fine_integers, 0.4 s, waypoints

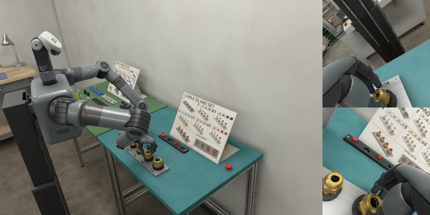R 445 -75 64, 0 0 -100, 100 9 0, 39, tips 17 17 124, 26 73 125, 6 72 125, -13 42 57. L 412 93 64, 0 0 -100, 92 39 0, 25, tips 17 -26 123, 25 -68 124, 6 -67 124, -14 -43 56. Base. Camera 69 -1247 959, 34 82 -45, 90 -42 -9
44464,-7528,6432,21118,23215,-59,3885,1689,1725,12379,2590,7301,12495,560,7218,12476,-1350,4230,5703,41174,9301,6365,17395,26134,32,2528,1676,-2596,12342,2548,-6841,12426,560,-6709,12375,-1360,-4321,5614,0,0,0

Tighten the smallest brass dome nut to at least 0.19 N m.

44503,-7443,6562,9831,29850,6,4107,1689,1734,12379,2576,7453,12492,560,7456,12476,-1340,4065,6366,41010,9383,6400,5346,30968,20,2744,1675,-2504,12342,2529,-6843,12426,560,-6858,12476,-1351,-4158,6254,3,1,3
